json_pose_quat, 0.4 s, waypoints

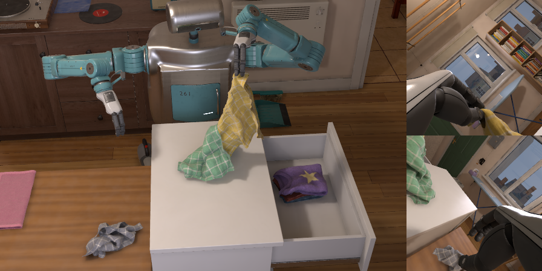R 458 -281 353, 16 6 -98, 93 34 17, 40, tips 15 20 124, 21 74 126, 4 74 126. L 518 132 609, 64 -11 -76, -75 13 -65, 0, tips 14 -39 125, 22 -51 126, 4 -49 125. Base. Camera 1986 -29 1600, -76 2 -65, 5 100 -2
{"right": {"position": [0.458, -0.281, 0.353], "rotation": [0.050, 0.572, 0.816, 0.071], "gripper": 0.040, "thumb": [0.015, 0.020, 0.124], "index": [0.021, 0.074, 0.126], "middle": [0.004, 0.074, 0.126]}, "left": {"position": [0.518, 0.132, 0.609], "rotation": [0.223, -0.603, 0.719, -0.264], "gripper": 0.000, "thumb": [0.014, -0.039, 0.125], "index": [0.022, -0.051, 0.126], "middle": [0.004, -0.049, 0.125]}, "base": [0.000, 0.000, 0.000]}

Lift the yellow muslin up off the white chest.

{"right": {"gripper": 0.039, "thumb": [0.015, 0.019, 0.125]}, "left": {"position": [0.508, 0.120, 0.654], "rotation": [0.256, -0.590, 0.704, -0.302], "thumb": [0.016, -0.052, 0.121], "index": [0.020, -0.043, 0.123], "middle": [0.004, -0.047, 0.124]}}
